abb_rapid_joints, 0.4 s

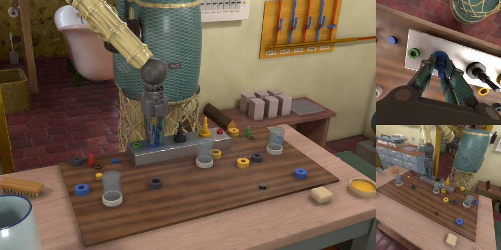R joints 139 32 27 118 -60 -48 46, 649 -206 93, 0 1 -100, -10 100 1, 22. Torso joints 624. Camera 1878 -522 731, -85 30 -42, 32 95 3
MoveAbsJ [138.6,31.7,27.1,118.0,-60.1,-48.0,45.9], vmax, fine, tool0;
g_MoveTo 21.7;
Set_torso [624.0];

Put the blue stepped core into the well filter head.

MoveAbsJ [138.2,31.3,26.7,118.0,-60.4,-47.2,46.0], vmax, fine, tool0;
g_MoveTo 10.0;
Set_torso [623.2];
